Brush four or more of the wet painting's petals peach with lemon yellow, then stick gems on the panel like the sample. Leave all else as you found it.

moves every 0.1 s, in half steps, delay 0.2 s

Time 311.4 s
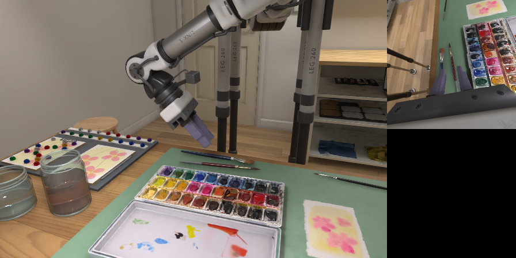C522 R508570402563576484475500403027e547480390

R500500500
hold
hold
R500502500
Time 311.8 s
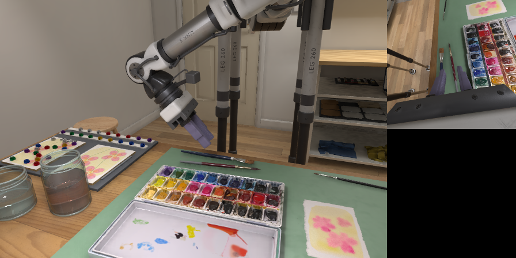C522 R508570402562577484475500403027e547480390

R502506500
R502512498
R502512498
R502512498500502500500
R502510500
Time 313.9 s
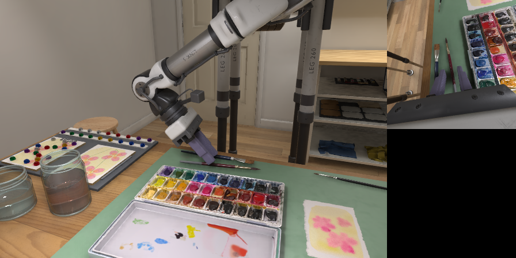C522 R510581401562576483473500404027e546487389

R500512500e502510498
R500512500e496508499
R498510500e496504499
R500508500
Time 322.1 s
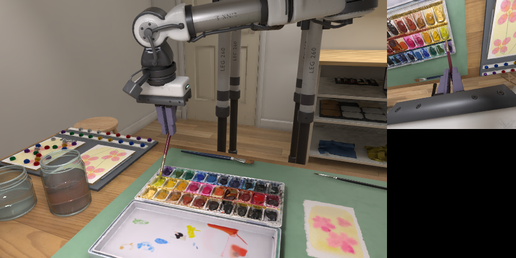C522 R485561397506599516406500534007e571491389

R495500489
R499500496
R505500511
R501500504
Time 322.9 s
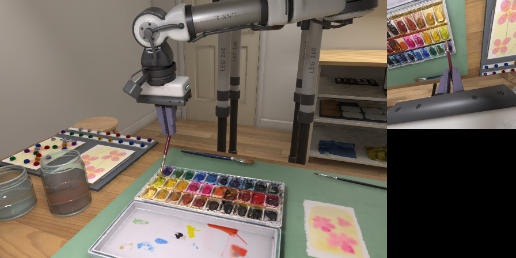C522 R485561397506599516406500534007e571491389

R499500496
hold
hold
hold
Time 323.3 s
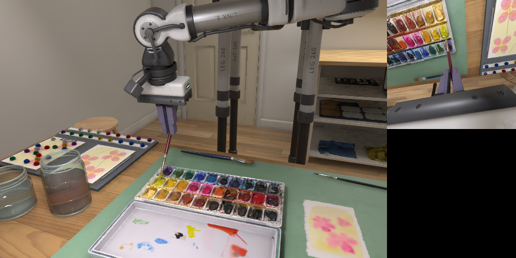C522 R485562398506599516406500534007e571491389

hold
hold
R500484500
R504466497500498500500
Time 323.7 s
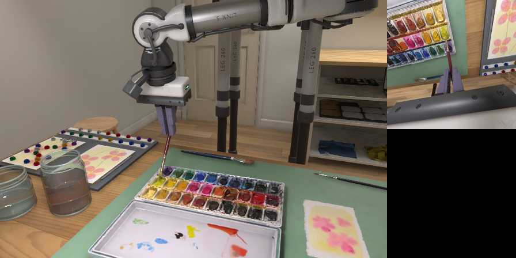C522 R485562398506599516406500534007e571491389

R530460484498494500500
R558466471496490499500
R584482458492484501500
R595498452492482501500
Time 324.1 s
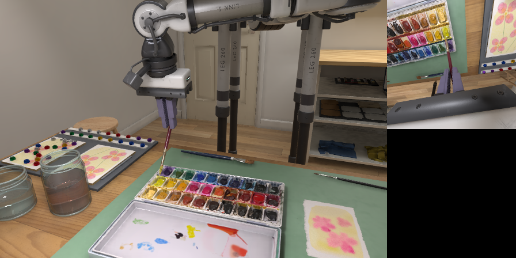C522 R487556397506599516406500533007e573488390

R601508449490482501500
R601510449490482501500
R601510451490482503500
R601510449492480503500
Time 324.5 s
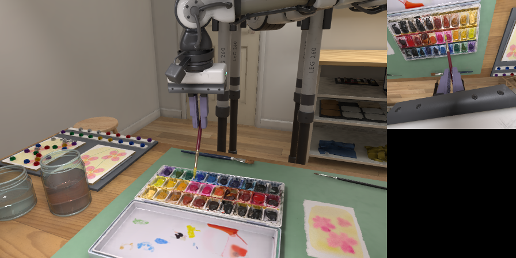C522 R503554389503599511403501523007e592486396

R597508448492482501500
R593508451492482501500
R571506463492486501500
R549504476494490501500
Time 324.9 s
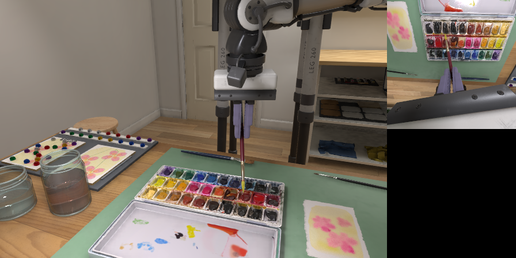C522 R526557377500600504400500508007e610485406

R524502489
hold
hold
hold
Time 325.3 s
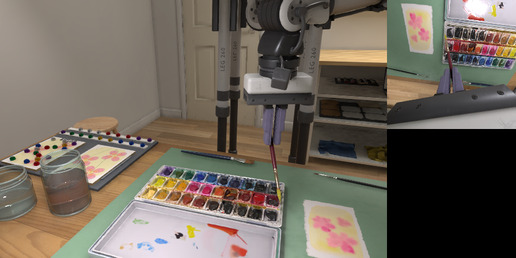C522 R537557371499600500400499501007e618485412

hold
R516508482
R537516462
R558524443500498500500
R565528436
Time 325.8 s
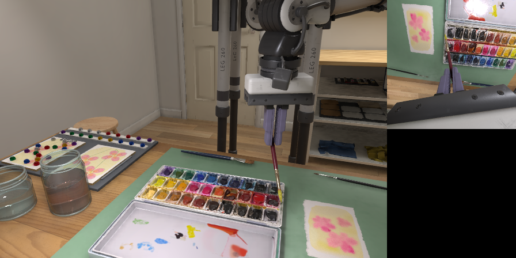C522 R538558370500600500400500501007e618486412

R562526439
R549524452498498498500
R528520473
R509520495
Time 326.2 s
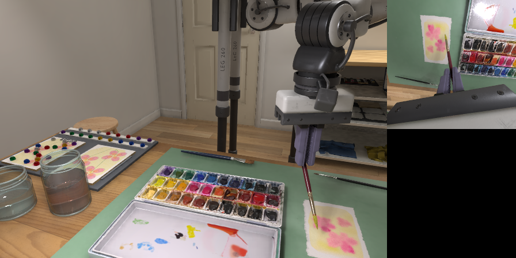C522 R551563359500600500400500500007e621489414

R501514508500500500500
R500506512
R500500512
R500498512
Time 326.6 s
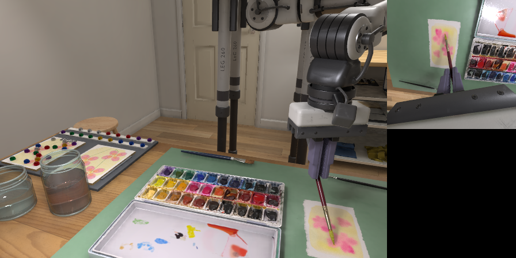C522 R554567356501600500400501500007e621491414

R499490510
R499484506
R493488489
R489498476
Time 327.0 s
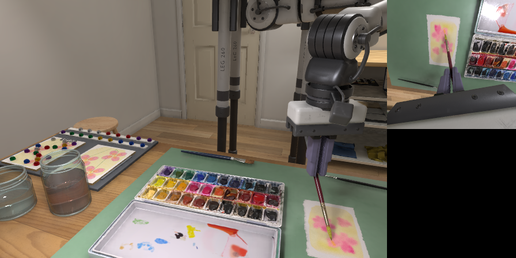C522 R554567358501600500400501500007e622490416

R488508480
R495514495
R499512506
R500506512
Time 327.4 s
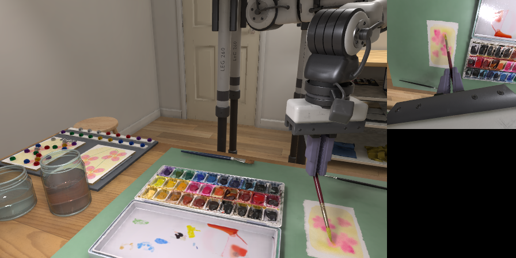C522 R553565356501600500400501500007e620490413

R500500514
R500498514
R501490510
R507486505
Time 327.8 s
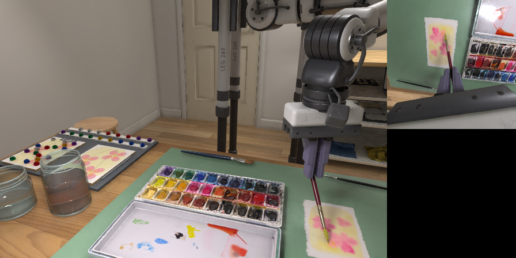C522 R553567357501600500400501500007e621491414

R539488493
R569496485
R558506487
R525514497
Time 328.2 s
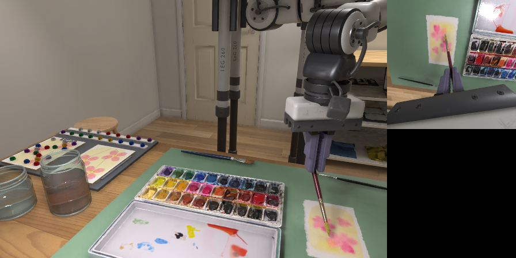C522 R555565358501600500400501500007e623490416

R501514506
R499506510
R500500512
R500498512
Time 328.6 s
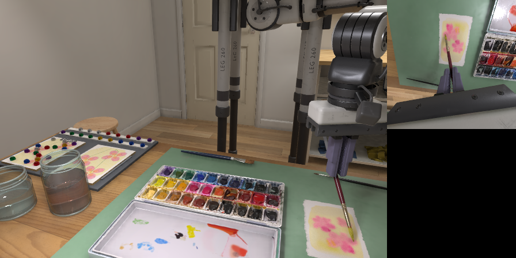C522 R563567357501600500400501500007e626490419

R499492510
R498486504
R495488489
R491496479
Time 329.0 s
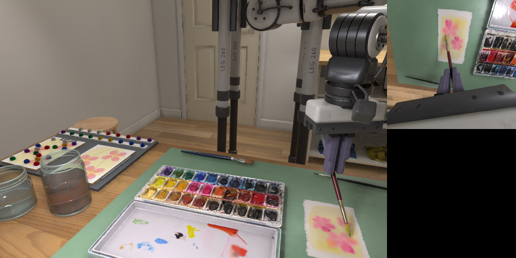C522 R563567359501600500400501500007e627490421

R492508483
R497514496
R499512506
R499504510
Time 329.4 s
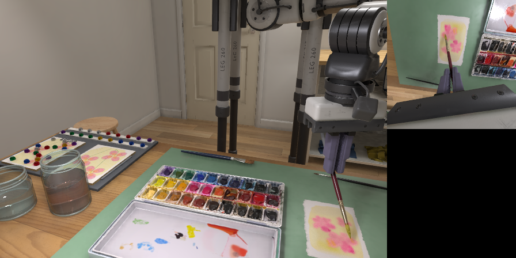C522 R561565357501600500400501500007e625490419

R500500512
R500498512
R501492510e509504509
R499486506e503498504
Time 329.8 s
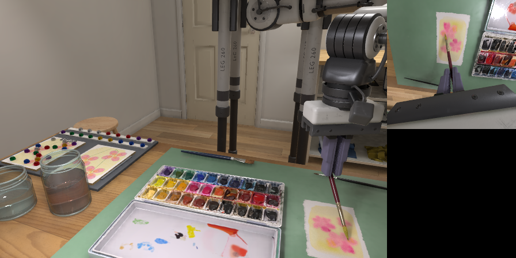C522 R561567358501600500400501500007e625490419

R500488502e502498502
R498496502
R498508502
R499516504
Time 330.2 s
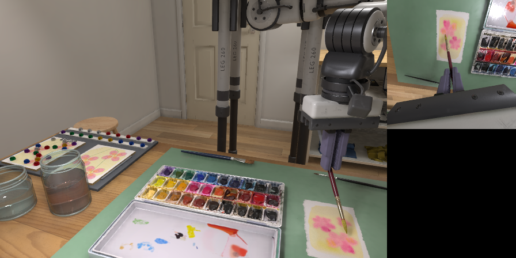C522 R561565360501600500400501500007e626490420

R499512506
R501504508
R501500510
R501500510
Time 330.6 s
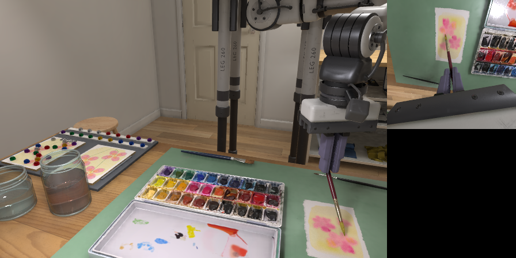C522 R561567360501600500400501500007e627491420

R499492508
R499486504
R495488491
R492496481
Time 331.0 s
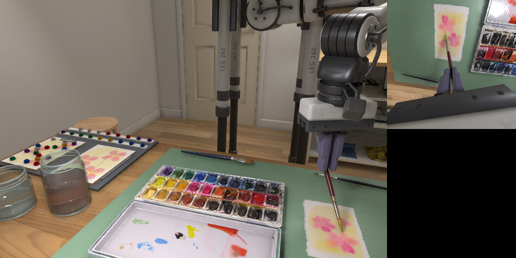C522 R561567362501600500400501500007e627490421

R492506485
R496514498
R499512506
R501506508
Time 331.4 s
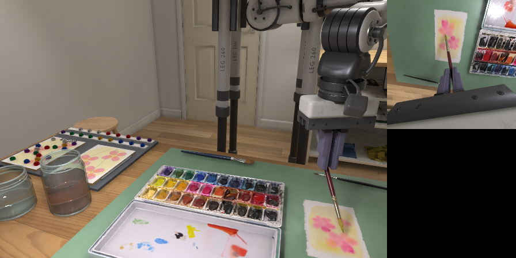C522 R560565360501600500400501500007e626490419

R501502508
R501498510
R501490508
R499484506
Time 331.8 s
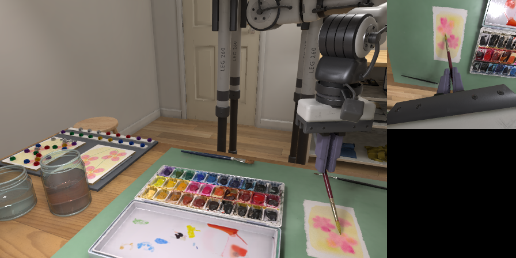C522 R560567361501600500400501500007e626491420

hold
R500496502
hold
hold
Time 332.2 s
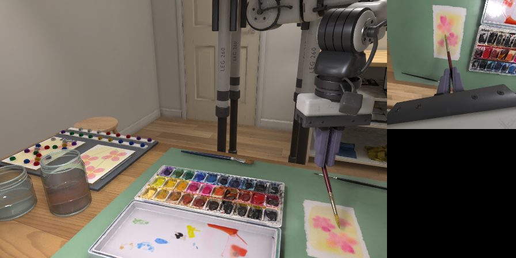C522 R560565363501600500400501500007e627490421

R487500488
R477502479
R480508483
R492514497
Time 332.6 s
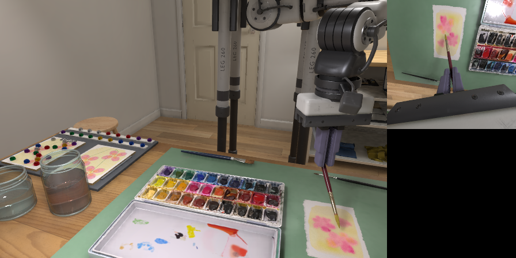C522 R559565362501600500400501500007e626490420

R499512506
R501506510
R500500512
R500498512
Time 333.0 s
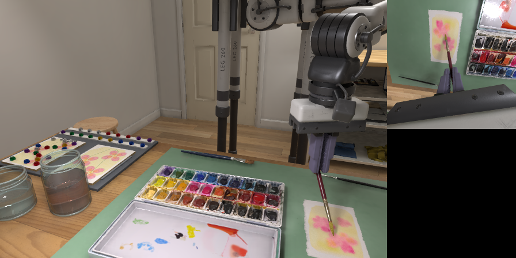C522 R557567360501600500400501500007e624491418

R501492508
R499486504
R495488491
R491496479
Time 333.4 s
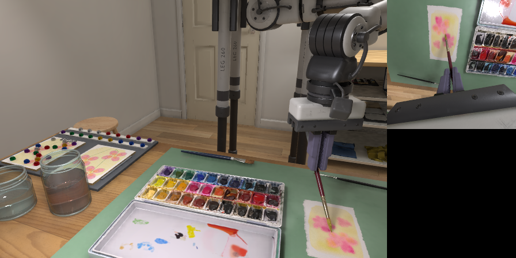C522 R557567363501600500400501500007e625490419

R490508483
R495514495
R499512506
R501504510
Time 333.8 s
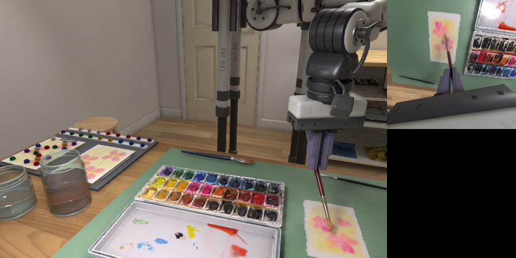C522 R555565360501600500400501500007e623490417

R500500512
R500498512
R501492508
R503486510
